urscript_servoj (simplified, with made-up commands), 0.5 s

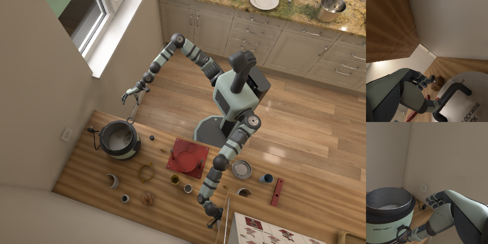R joints 141 51 34 99 20 9 -9, 644 -276 273, 44 48 -75, 87 -42 24, 76, tips 13 -5 104, 18 84 105, 4 84 105, -11 84 102. L joints 93 20 -29 36 73 -54 41, 415 646 133, -30 35 -89, 56 -68 -46, 42, tips 13 -12 105, 17 -66 105, 4 -67 105, -11 -68 103. Torso joints 745. Base. Camera 649 447 1527, -18 -33 -93, -88 47 0
right: servoj([2.4687, 0.8849, 0.5879, 1.7232, 0.3534, 0.1636, -0.1646])
right: rq_move(14)
right: set_thumb([0.013, -0.005, 0.104])
right: set_index([0.018, 0.084, 0.105])
right: set_middle([0.004, 0.084, 0.105])
right: set_ring([-0.011, 0.084, 0.102])
left: servoj([1.6317, 0.3485, -0.4984, 0.6256, 1.2668, -0.9397, 0.7074])
left: rq_move(123)
left: set_thumb([0.013, -0.012, 0.105])
left: set_index([0.017, -0.066, 0.105])
left: set_middle([0.004, -0.067, 0.105])
left: set_ring([-0.011, -0.068, 0.103])
set_torso([0.745])
set_base([0.000, 0.000, 0.0000])

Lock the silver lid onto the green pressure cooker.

right: servoj([2.4669, 0.8851, 0.5876, 1.7236, 0.3518, 0.1652, -0.1651])
right: set_thumb([0.012, -0.005, 0.104])
right: set_middle([0.004, 0.083, 0.105])
right: set_ring([-0.010, 0.085, 0.102])
left: servoj([1.5808, 0.3814, -0.4701, 0.6793, 1.1362, -0.8873, 0.8718])
left: set_thumb([0.013, -0.012, 0.104])
set_torso([0.746])
set_base([0.000, 0.000, -0.0001])
